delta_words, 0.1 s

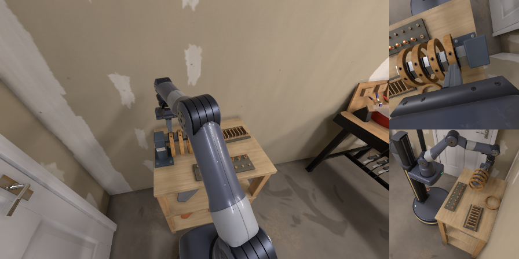R -128 516 556, 4 98 -21, -98 0 -20, 0. Base. Head -10 43. Camera 711, 0 68 73, 100 0 0

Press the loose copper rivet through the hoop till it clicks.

R right 0 tipaway 0 open 1 B500500500
